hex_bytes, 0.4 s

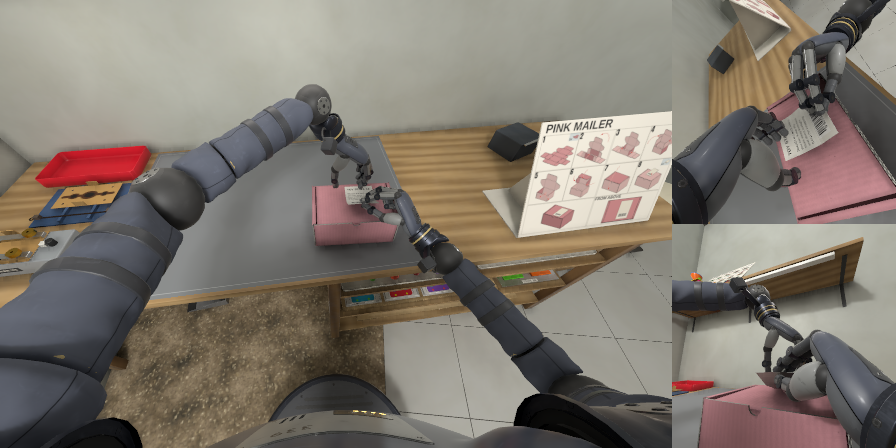R 74 445 419, -88 24 42, 4 -82 57, 0, tips 15 40 123, 23 52 125, 6 51 125, -10 43 56, -22 42 51. L 33 448 491, -13 99 -2, -97 -14 -18, 51, tips 15 -14 124, 21 -80 125, 4 -80 125, -12 -80 121, -28 -82 109. Base. Head -3 52. Camera 577, 0 78 62, 100 0 0

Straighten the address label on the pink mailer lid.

800800800800800800FFF8037FC80D7FD7F47FA8008008008008008008008008007FA7DA8D780080080077A800800800800800800800800800800800800800800800800800800800800
